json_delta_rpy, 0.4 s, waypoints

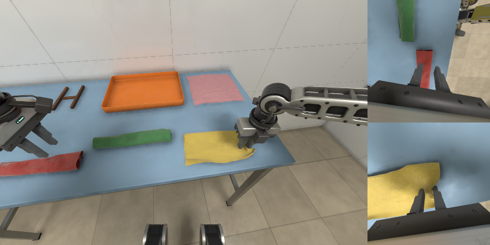R 390 -217 13, 0 2 -100, 4 -100 -2, 22. L 315 362 120, 0 0 -100, -100 3 0, 28. Base. Head 0 49. Camera 118 0 442, 66 0 -75, 0 -100 0

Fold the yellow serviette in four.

{"right": {"position": {"x": -0.7, "y": 4.4, "z": -1.7}, "rotation": {"roll": 0.2, "pitch": 0.5, "yaw": 0.3}, "grip": 0.10}, "left": {"position": {"x": 0.3, "y": 0.1, "z": -0.2}, "rotation": {"roll": 0.1, "pitch": 0.0, "yaw": 0.5}}, "head": {"pan": -0.1, "tilt": 0.0}}
